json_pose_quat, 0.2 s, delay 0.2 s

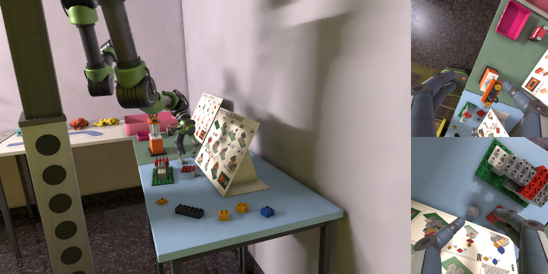R 394 35 111, -3 1 -100, -27 96 2, 51, tips 0 -35 146, 12 34 147, -12 34 146. L 325 613 363, 0 0 -100, 100 8 0, 84, tips 0 51 146, 12 -50 147, -12 -50 147. Base. Camera -111 -1032 492, 47 84 -26, 86 -50 -6
{"right": {"position": [0.394, 0.035, 0.111], "rotation": [0.012, 0.135, -0.991, -0.006], "gripper": 0.051, "thumb": [0.000, -0.035, 0.146], "index": [0.012, 0.034, 0.147], "middle": [-0.012, 0.034, 0.146]}, "left": {"position": [0.325, 0.613, 0.363], "rotation": [0.000, 0.679, 0.734, 0.001], "gripper": 0.084, "thumb": [0.000, 0.051, 0.146], "index": [0.012, -0.050, 0.147], "middle": [-0.012, -0.050, 0.147]}, "base": [0.000, 0.000, 0.000]}

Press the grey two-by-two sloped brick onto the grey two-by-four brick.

{"right": {"position": [0.416, 0.020, 0.055], "rotation": [0.002, -0.019, -1.000, -0.002], "thumb": [0.000, -0.034, 0.145], "index": [0.012, 0.034, 0.146]}, "left": {"thumb": [0.000, 0.051, 0.145]}}
